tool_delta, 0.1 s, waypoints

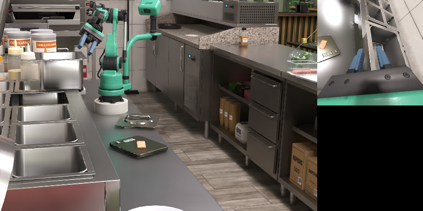R -240 222 1650, -17 53 -83, -78 -58 -22, 28. Camera 543, 0 24 97, 100 -2 0

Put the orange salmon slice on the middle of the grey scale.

R499500532500500499500
